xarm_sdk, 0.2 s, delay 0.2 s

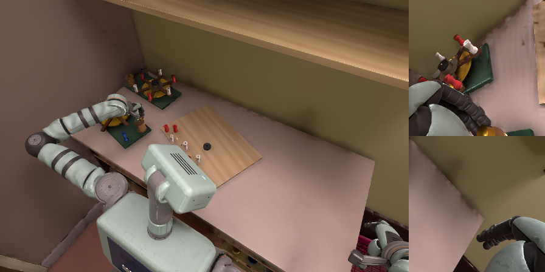R 324 -456 332, 0 0 -100, 100 0 0, 81, tips 13 -10 103, 18 89 104, 3 90 105. L 476 456 111, 0 -1 -100, -94 -34 0, 10, tips 13 -28 104, 20 -50 105, 5 -50 105. Base. Camera 25 -220 919, 51 35 -79, 53 -84 -3
right.set_servo_cartesian([324.1, -456.2, 332.0, -179.9, -0.2, 90.0])
right.set_gripper_position(850)
right.move_thumb(12.6, -10.3, 103.3)
right.move_index(17.8, 89.0, 104.3)
right.move_middle(3.4, 89.6, 105.3)
left.set_servo_cartesian([475.5, 455.5, 110.8, -179.9, -0.4, -70.0])
left.set_gripper_position(105)
left.move_thumb(13.1, -27.6, 104.2)
left.move_index(19.8, -50.0, 105.1)
left.move_middle(4.8, -50.2, 105.5)
base.move(0.0, 0.0, 0.0)

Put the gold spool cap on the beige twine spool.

right.set_servo_cartesian([324.4, -456.2, 331.9, -179.8, -0.3, 90.0])
left.set_servo_cartesian([474.9, 474.4, 108.0, -179.8, -0.1, -69.1])
left.set_gripper_position(0)
left.move_thumb(13.7, -38.1, 101.0)
left.move_index(18.9, -44.8, 103.5)
left.move_middle(4.7, -44.6, 103.3)
